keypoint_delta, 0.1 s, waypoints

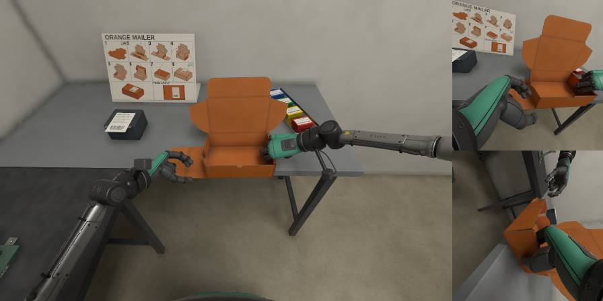R 156 524 454, -12 84 52, -99 -4 -16, 7, tips 15 37 124, 23 60 125, 4 58 126, -10 44 55, -22 42 50. L -113 473 352, 73 66 18, 17 8 -98, 42, tips 15 -19 124, 24 -75 125, 6 -75 126, -10 -40 66, -21 -39 60. Base. Head 2 46. Camera 1414, 0 74 68, 100 0 0

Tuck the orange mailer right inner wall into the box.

R500497500504500501495500499t500500500i500501500m500501500r500500500l500500500 L500500501499502495498501504t500500500i500499499m500501500r500500501l500500501 B501500500 E500500
